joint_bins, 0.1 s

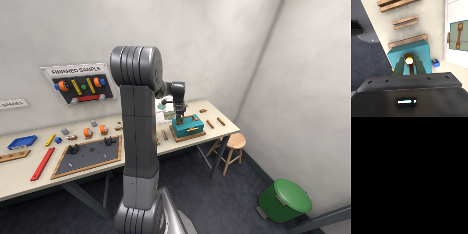R joints 37 32 81 0 67 72, 422 -349 120, 0 0 -100, 95 -33 0, 28. Torso joints 408. Base. Camera -93 -44 613, 69 -38 -61, -48 -87 0

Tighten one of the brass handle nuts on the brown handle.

128 128 129 129 126 88 65 128 128 128 128
